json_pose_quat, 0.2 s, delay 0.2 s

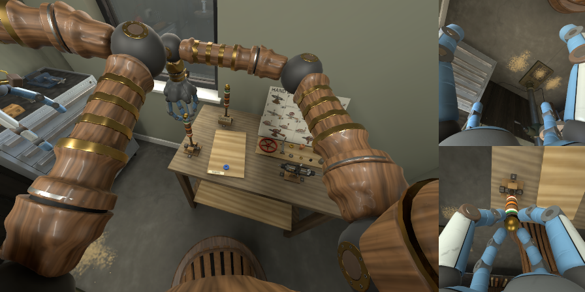R 694 91 273, 0 0 -100, -86 -51 0, 36, tips 0 -27 179, 27 0 179, -1 28 179, -27 0 179. L 490 533 427, 5 1 -100, -56 -83 -4, 195, tips 0 110 179, 110 0 179, 0 -110 179, -110 0 179. Camera 113 -7 760, 61 -7 -79, -10 -99 0
{"right": {"position": [0.694, 0.091, 0.273], "rotation": [0.000, 0.869, -0.495, 0.000], "gripper": 0.036, "thumb": [0.000, -0.027, 0.179], "index": [0.027, 0.000, 0.179], "middle": [-0.001, 0.028, 0.179], "ring": [-0.027, 0.000, 0.179]}, "left": {"position": [0.490, 0.533, 0.427], "rotation": [0.013, -0.955, 0.295, -0.024], "gripper": 0.195, "thumb": [0.000, 0.110, 0.179], "index": [0.110, 0.000, 0.179], "middle": [0.000, -0.110, 0.179], "ring": [-0.110, 0.000, 0.179]}}

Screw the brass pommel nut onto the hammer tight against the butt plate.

{"right": {"rotation": [0.000, 0.924, -0.383, 0.003], "thumb": [0.000, -0.028, 0.179], "index": [0.028, 0.000, 0.179]}, "left": {"position": [0.489, 0.533, 0.427], "rotation": [0.013, -0.955, 0.295, -0.025]}}
